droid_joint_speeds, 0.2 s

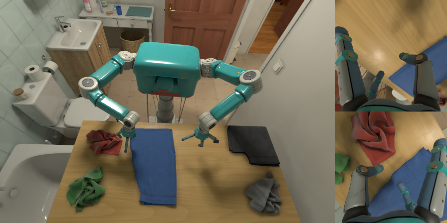R joints 89 46 -86 97 86 -92 -32, 477 -209 952, 5 -29 -96, -19 94 -29, 47, tips 0 -30 123, 96 0 109, 0 30 123, -96 0 108. L joints 112 59 -112 102 -66 65 62, 466 232 999, 1 0 -100, 99 15 1, 51, tips 0 32 123, 96 0 108, 0 -32 123, -96 0 109. Torso joints 450. Base. Camera 892 47 1881, -57 -2 -82, -9 99 4

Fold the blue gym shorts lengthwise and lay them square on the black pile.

[0.05, -0.03, -0.02, -0.12, 0.05, 0.16, -0.46, 0.62, 0.000, 0.000, 0.000, 0.000, 0.000, 0.000, 0.000, 0.000, 0.000, 0.000, 0.000, 0.000, -0.04, -0.15, 0.05, -0.12, 0.05, -0.02, 0.02, 0.78, 0.000, -0.009, -0.001, -0.005, 0.000, -0.001, 0.000, 0.009, -0.001, -0.004, 0.000, 0.001, -0.006, 0.000, 0.000, 0.00]
